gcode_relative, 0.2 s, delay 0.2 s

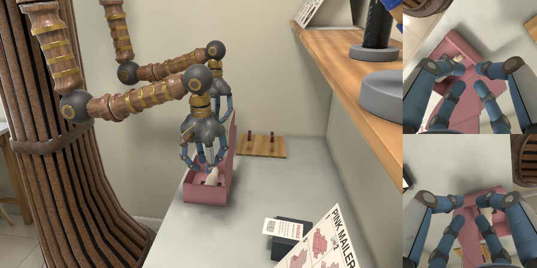R 570 -248 996, 3 14 -99, -46 88 11, 34, tips 0 -27 179, 27 0 179, 0 27 179, -27 0 179. L 543 136 994, 2 -14 -99, 0 99 -14, 30, tips 0 26 178, 24 0 177, 0 -24 177, -23 0 177. Base. Camera 735 -1123 1490, -18 90 -40, 98 19 -2

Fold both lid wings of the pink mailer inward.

T1 G91 G1 X28.8 Y27.4 Z1.6 A-0.1 B-0.5 C5.5 S34.4
T2 G91 G1 X27.6 Y0.4 Z3.5 A0.2 B-1.8 C-15.0 S34.5
